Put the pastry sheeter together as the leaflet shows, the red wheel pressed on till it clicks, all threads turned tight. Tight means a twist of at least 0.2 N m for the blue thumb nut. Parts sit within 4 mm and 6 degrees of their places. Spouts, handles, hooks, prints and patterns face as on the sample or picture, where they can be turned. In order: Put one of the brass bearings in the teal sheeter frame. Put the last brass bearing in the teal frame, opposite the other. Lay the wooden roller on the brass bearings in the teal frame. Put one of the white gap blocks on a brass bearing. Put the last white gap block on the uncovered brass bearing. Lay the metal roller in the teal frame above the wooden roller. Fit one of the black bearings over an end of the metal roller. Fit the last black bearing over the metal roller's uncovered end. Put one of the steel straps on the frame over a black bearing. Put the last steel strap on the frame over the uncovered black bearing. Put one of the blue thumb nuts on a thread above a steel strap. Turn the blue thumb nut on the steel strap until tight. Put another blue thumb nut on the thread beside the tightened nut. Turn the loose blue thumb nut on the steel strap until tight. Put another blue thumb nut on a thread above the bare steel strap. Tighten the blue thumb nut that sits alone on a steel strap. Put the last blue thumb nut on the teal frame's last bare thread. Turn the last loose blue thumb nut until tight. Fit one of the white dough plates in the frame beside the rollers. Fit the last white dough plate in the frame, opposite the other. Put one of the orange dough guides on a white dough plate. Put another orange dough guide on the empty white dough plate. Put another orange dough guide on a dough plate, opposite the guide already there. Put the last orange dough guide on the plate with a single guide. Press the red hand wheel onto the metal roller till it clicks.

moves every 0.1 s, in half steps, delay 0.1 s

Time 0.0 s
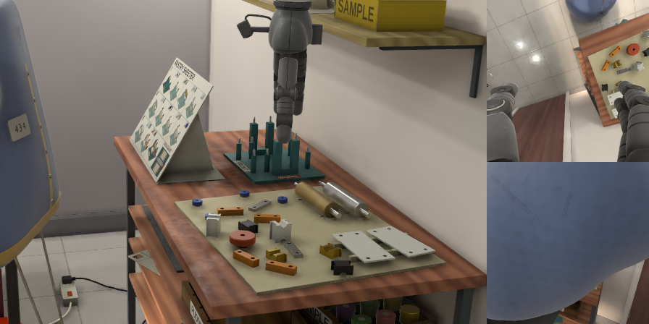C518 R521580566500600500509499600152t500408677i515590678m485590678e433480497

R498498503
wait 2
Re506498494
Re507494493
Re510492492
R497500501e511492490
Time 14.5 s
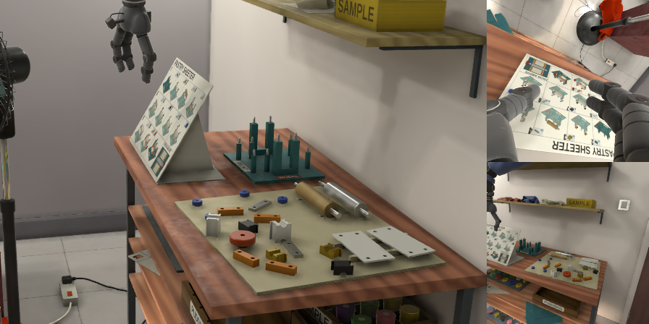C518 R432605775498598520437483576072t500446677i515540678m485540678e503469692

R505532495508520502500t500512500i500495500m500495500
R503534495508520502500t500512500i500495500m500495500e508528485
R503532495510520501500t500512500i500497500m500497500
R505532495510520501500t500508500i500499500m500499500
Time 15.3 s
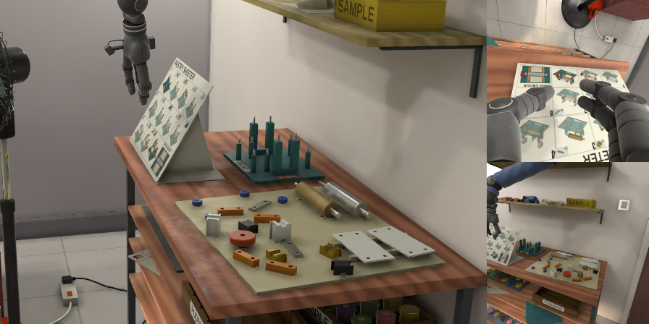C518 R436620774503595531464472589038t500468676i515528678m485528678e506482688

R503534495508520502500t500501500i500502500m500502500e502528490
R503534495508520502500
R505532495508520500500i500507502m500507502
R506534493508520500500t500497501
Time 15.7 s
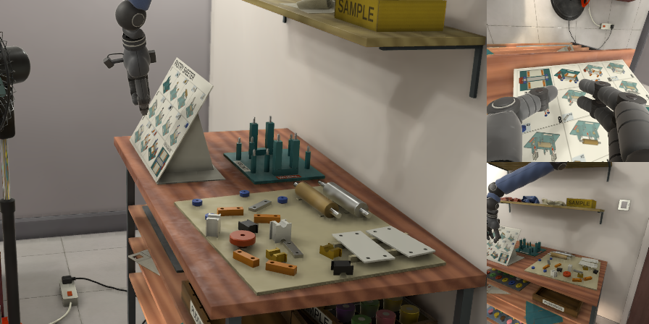C518 R438628773507593536478467592034t500471676i515527677m485527677e506489686

R505532495510520501500
R506532493510520501500
R506532493508520500500e502530492
R505532495508520500500e499530496
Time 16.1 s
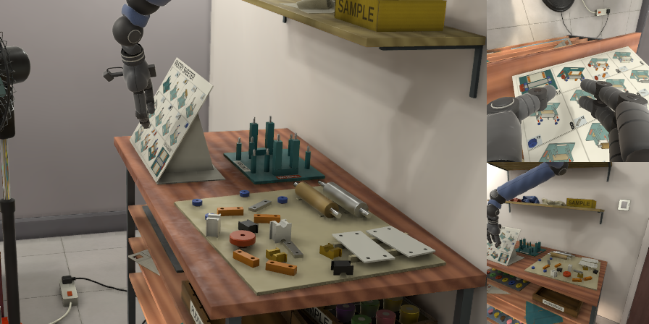C518 R440635772513591540492461592037t500470676i515529678m485529678e506496684

R505534495508520500500e500532494
R505534495510520501500e498532493
R503532495508518500500e497532495
R503526495508516500500
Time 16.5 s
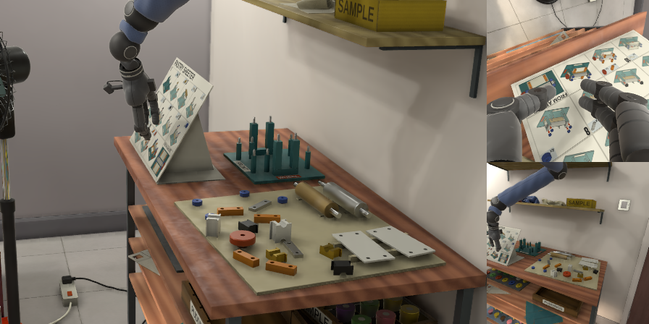C518 R442643772518588543506455589037t500470676i515529678m485529678e506503685

R501520496506514500500
R501514496504510499500
R499506498
R498500500502502500500
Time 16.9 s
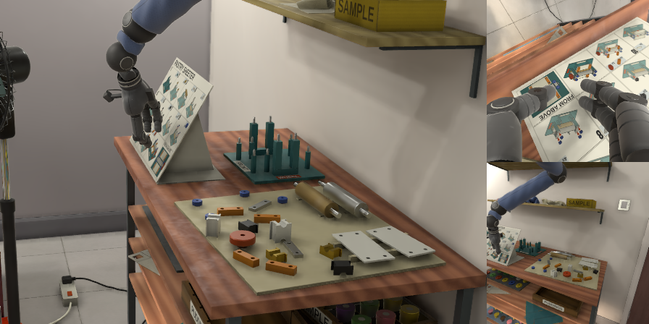C518 R443648771522587544514452587037t500470676i515529678m485529678e505508684

hold
R498496500500500500500
hold
hold
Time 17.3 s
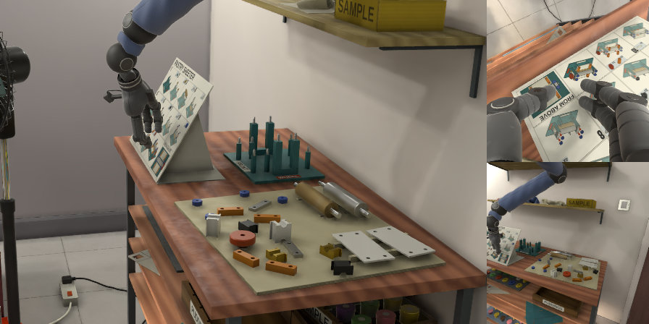C518 R443648771522587545514452586037t500470676i515529678m485529678e505509684

hold
hold
R496496501
R494494500
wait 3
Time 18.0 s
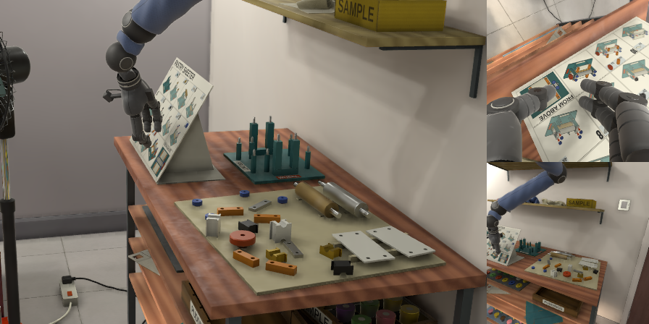C518 R442648771522587545514452586037t500470676i515529678m485529678e505508684

hold
R496496499e503516482
Re505532466
Re505540458
Re505540456
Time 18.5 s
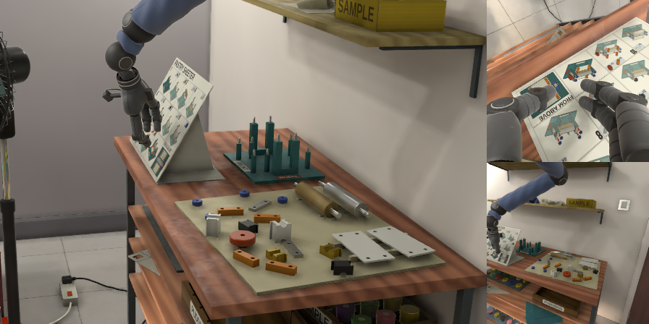C518 R442647771522587545514452587037t500470676i515529678m485529678e505512681

Re504536460
Re502538459
Re500538461
R496498499e499536463
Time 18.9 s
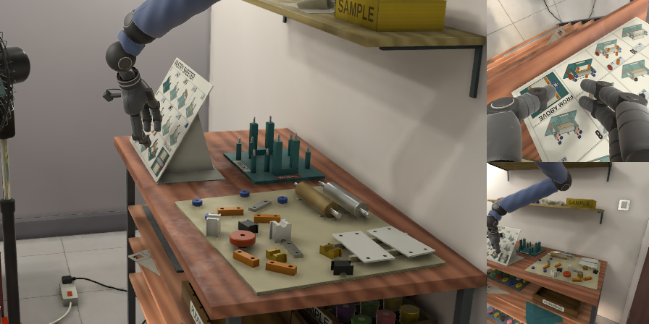C518 R442647771522587544514452587037t500470676i515529678m485529678e506520674

Re499534465
Re497536464
Re497536464
Re497534464
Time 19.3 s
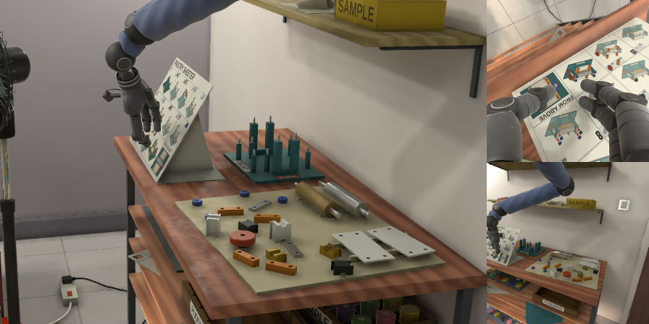C518 R442647771522587544514452587037t500470676i515529678m485529678e505528667

Re494534466
Re494532467
Re492534467
Re492534467
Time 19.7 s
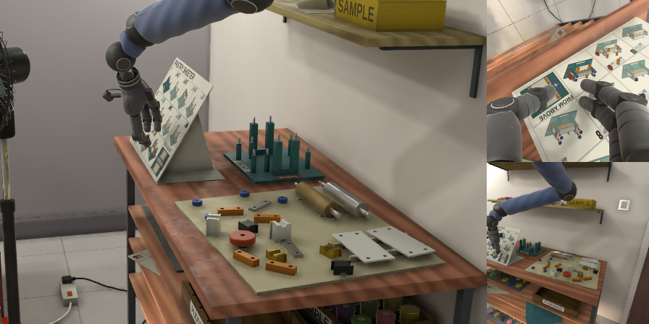C518 R442647771522587544514452587037t500470676i515529678m485529678e504535661

Re491532469
Re490532468
Re490534468
Re487534470
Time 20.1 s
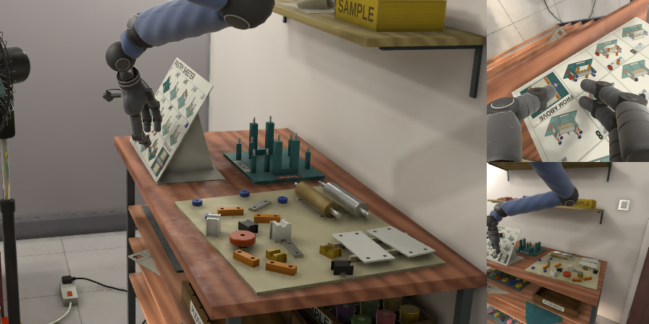C518 R442647771522587544514452587037t500470676i515529678m485529678e501542655

R496498501e487534470
Re485534471
Re485534471
Re485534471
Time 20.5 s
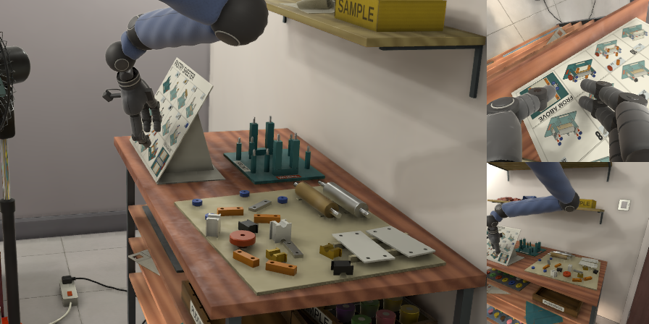C518 R442648771522587544514452587037t500470676i515529678m485529678e498550649

Re485534471
Re483534471
Re480534472
R496496499e480534472
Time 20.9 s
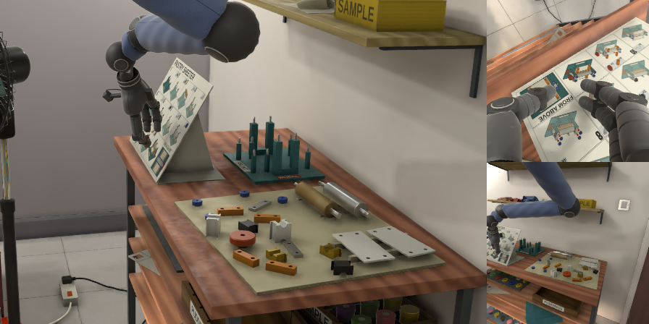C518 R442648771522587544514452587037t500470676i515529678m485529678e494558644

Re478534474
Re483526477
hold
hold
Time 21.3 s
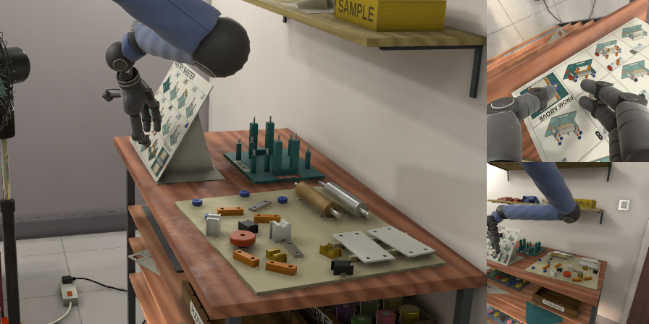C518 R442648771522587544514452587037t500470676i515529678m485529678e490565640

hold
Re496508491
Re481528479
R496496499e466546471
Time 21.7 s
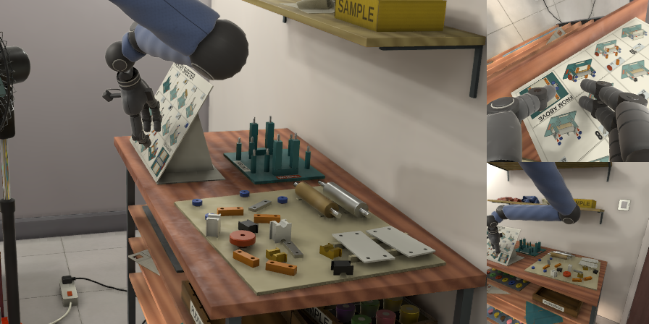C518 R442648771522587545514452587037t500470676i515529678m485529678e489566639

Re459552467
R498496501e455554468
Re450554469
Re448554470
